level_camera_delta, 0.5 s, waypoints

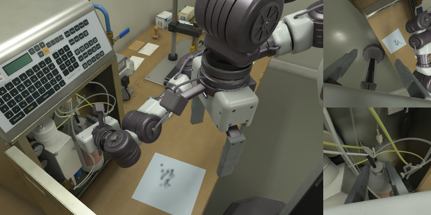R -243 592 544, -67 31 67, 71 0 70, 43. L 84 352 281, 0 100 0, -28 0 96, 104. Camera 817, 0 70 72, 100 -1 0

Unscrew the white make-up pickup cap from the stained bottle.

R498501502500500500458 L499500501500500500500
